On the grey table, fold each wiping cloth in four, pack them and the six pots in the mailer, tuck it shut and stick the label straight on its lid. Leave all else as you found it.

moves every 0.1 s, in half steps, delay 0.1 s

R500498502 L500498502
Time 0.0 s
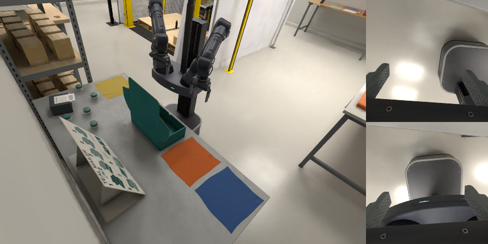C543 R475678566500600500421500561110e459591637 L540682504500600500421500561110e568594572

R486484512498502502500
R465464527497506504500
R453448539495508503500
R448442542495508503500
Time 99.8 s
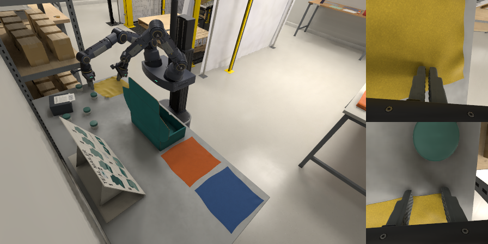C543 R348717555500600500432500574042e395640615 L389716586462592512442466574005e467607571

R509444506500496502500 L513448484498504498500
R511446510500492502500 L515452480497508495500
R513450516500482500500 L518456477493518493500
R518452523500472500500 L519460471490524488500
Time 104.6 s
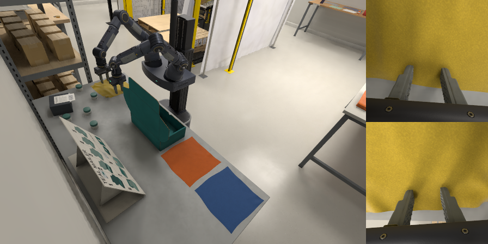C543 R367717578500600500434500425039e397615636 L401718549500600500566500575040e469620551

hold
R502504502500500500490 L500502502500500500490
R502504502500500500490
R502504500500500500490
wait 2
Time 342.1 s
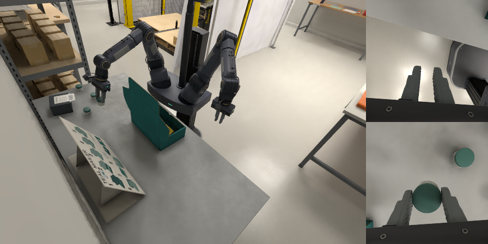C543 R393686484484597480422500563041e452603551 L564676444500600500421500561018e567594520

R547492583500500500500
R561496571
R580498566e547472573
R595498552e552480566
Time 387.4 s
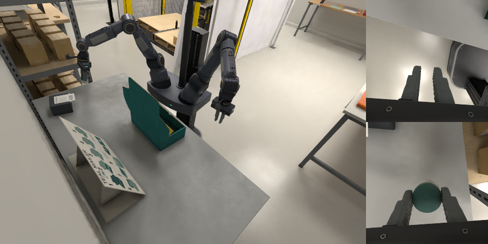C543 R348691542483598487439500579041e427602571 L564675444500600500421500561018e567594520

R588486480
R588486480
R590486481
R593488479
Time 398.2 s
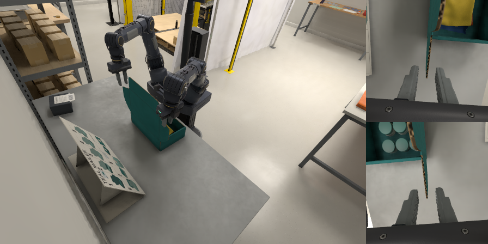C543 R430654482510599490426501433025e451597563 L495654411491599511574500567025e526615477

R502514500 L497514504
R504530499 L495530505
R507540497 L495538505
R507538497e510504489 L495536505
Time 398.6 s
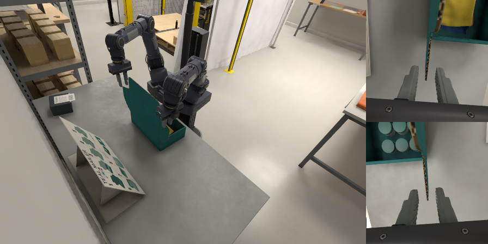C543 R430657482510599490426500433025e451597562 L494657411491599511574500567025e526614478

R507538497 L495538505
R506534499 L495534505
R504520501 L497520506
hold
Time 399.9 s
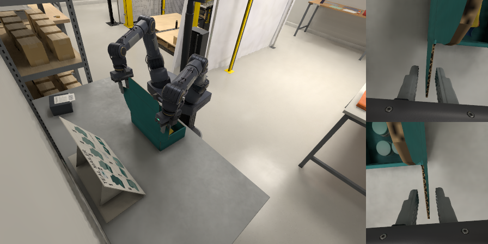C543 R432666481510599490426500433025e452598561 L493666412491599510574500567025e527613479

R499498504500500502497 L499496504500500500497
hold
L500498502
L500500502500500500497
R502500502500500498497
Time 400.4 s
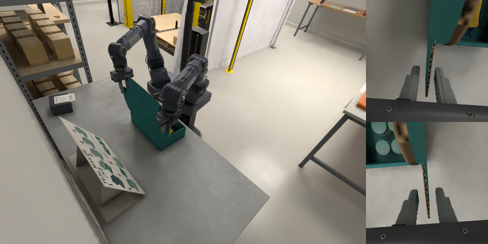C543 R432666481509599490426500433024e453598561 L493666412491599510574500567022e527613479

R502500502500500498497 L501498504500500500497
R500498502500500500497
R499498504500500500497 L500498502498500500497
R499498504500500500497 L500498502
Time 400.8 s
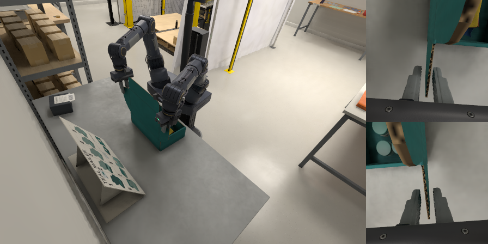C543 R432666481510599490426500433018e452598561 L493666412491599511574500567016e528613479

R500498502500500500497 L499498504500500500497
R500498502500500500497
R502500502500500500497 L500498502500500500497
R502500502498500500497
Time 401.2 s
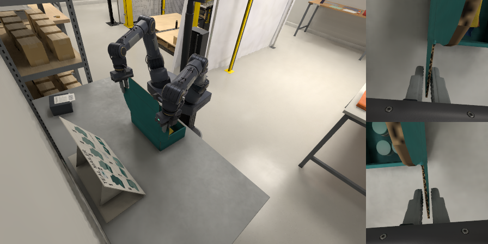C543 R432666481510599490426500433012e452598560 L493666412491599510574500567010e528612479

R500498502498500500497
R499498504
R499498504500500500504
hold
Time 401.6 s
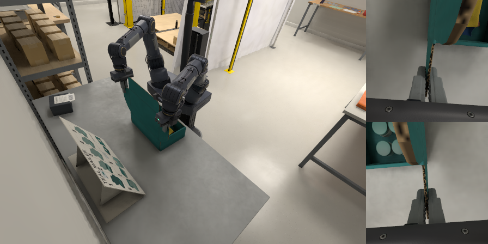C543 R432666481510599489426500433004e452598561 L493666412491599510574500567005e527613479

hold
hold
hold
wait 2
R503500505498512500500
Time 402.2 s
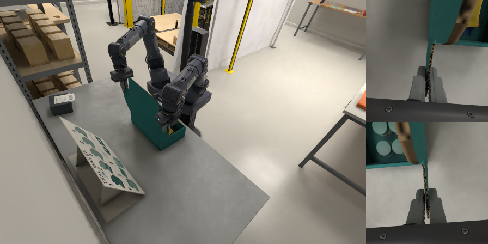C543 R432666481510599490426500433006e452598561 L493666412491599510574500567005e527613479

R507500507498522500500
R511498510496526497500
R511498510496526497500
R509498510496526497500
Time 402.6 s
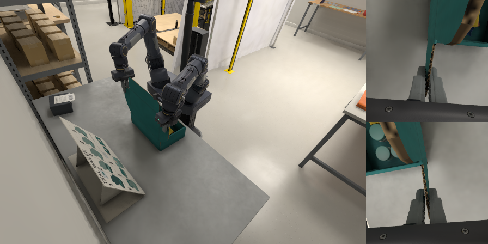C543 R433666482509599487418500442006e454597563 L493666412491599510574500567005e527613479

R511498508496526497500
R511498508496526499500
R511498508496526499500
R511498506496526499500
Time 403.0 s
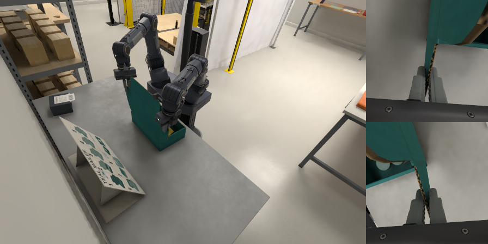C543 R435666483508598483409500459007e456595567 L493666412491599510574500567005e527613479

R511498506496526497497
R511498504494526499500
R513498504494526499500
R514498502496526499508
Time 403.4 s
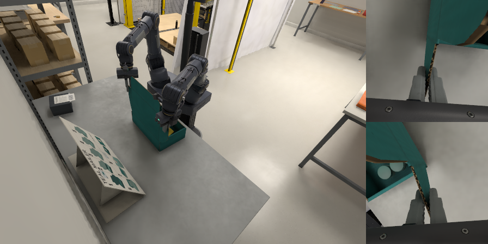C543 R437666484505598479403500477007e458594570 L493666412491599510574500567005e527613479

R514498502496526499500e523498506
R508500503496528501500e525498506
R508500501494526501500e521498508
R508500501494528501500e521498508
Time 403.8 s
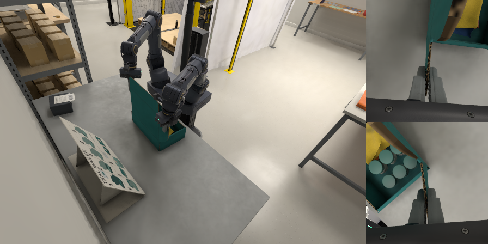C543 R440666484501597476400500495004e463593572 L493666412491599510574500567005e527613479

R512498500494526499500e521498506
R512498500494526499500
R512498500496526501500
R512498500496526501500
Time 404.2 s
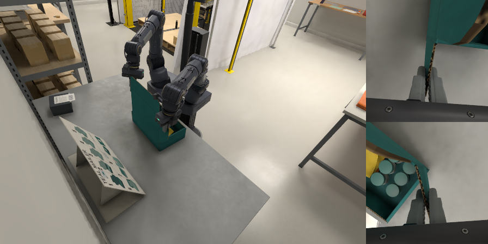C543 R442666484496596473401500514006e467592573 L493666412491599510574500567005e527613479

R512498498496526501500
R508500499
R504500501498506500500
hold
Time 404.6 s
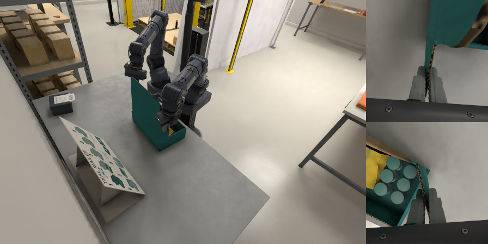C543 R444666484491596472405500530006e471593574 L493666412491599510574500567005e527613479

hold
hold
R504500501498510502500
R508500501498520502500
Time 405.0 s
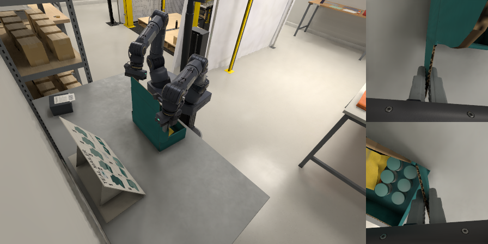C543 R444666484491595472405501532006e471593574 L493666412491599510574500567005e527613479

R510498500497526504500
R510498500495526503500
R509498497495526503500
R508498499496526501500
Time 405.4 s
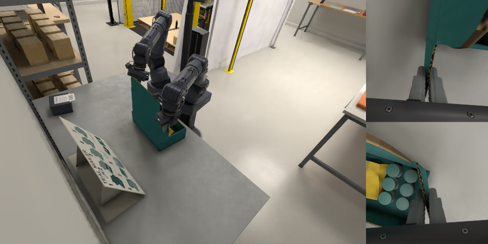C543 R446666483484594471412500548006e477594574 L493666412491599510574500567005e527613479

R509500497496526501500
R509500497495526503500
R507500497497526504500
R507500497497526504500
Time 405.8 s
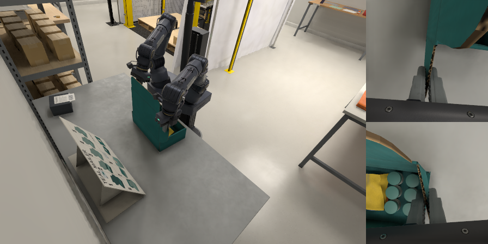C543 R448666482477593473423500564006e483595572 L493666412491599510574500567005e527613479

R507500497498526502500
R507500497498526502500e536520482
R507498495498526502500
R507498495500526502500
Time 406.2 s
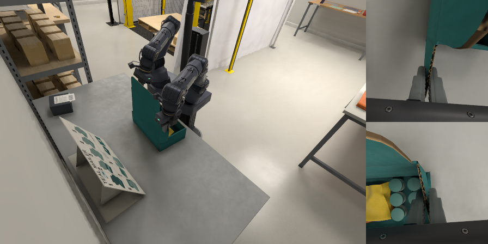C543 R449666481471593476436500577006e490599569 L493666412491599510574500567005e527613479

R505498495500526500500
R505500495500528500500
R505500495500528500500
R505500495500526500500
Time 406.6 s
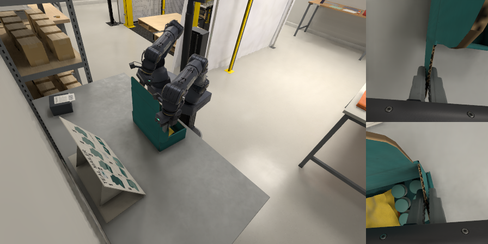C543 R451666479467593483453500588006e495603564 L493666412491599510574500567005e527613479

R505500495498526500500
R503500494498526500500
R503500494500526500500
R503500494500524500500
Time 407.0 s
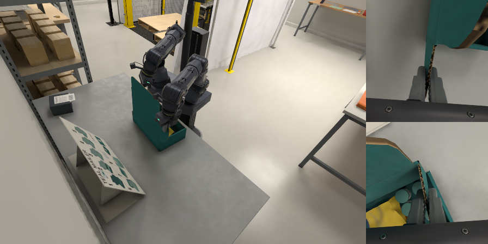C543 R452666478465593489470500595006e498607560 L493666412491599510574500567005e527613479

R501500496500516502500
R500500500
hold
hold
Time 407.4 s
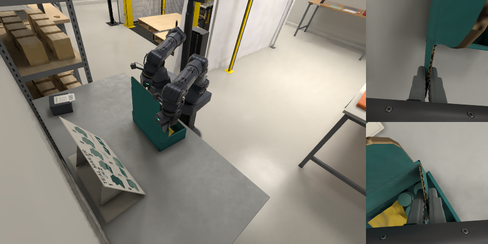C543 R452666477463593492479500598006e499609556 L493666412491599510574500567005e527613479

R499500506500490500540
R498500510500480500500
R496500510500476498500
R496498510500476498500
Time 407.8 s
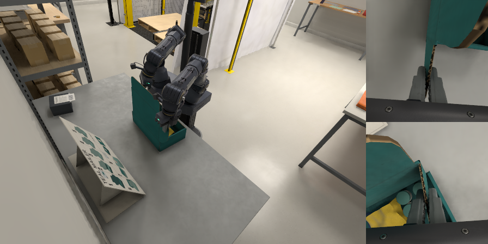C543 R452666478464593489470500595006e498608558 L493666412491599510574500567005e527613479

R496498511500476500500
R500498512500476502500
R500498510500478500500
R498498510500476500500e491488519
